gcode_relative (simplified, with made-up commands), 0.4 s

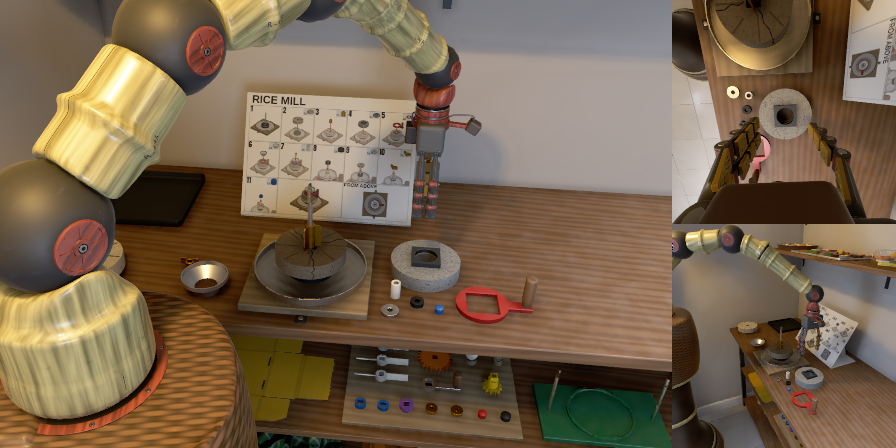R 589 -528 185, 0 0 -100, 98 -22 0, 78. Base. Camera -502 -225 840, 84 -10 -54, -11 -99 1

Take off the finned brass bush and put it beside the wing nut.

G91 G1 X0.2 Y57.3 Z63.5 A0.2 B0.1 C0.0 S53.6
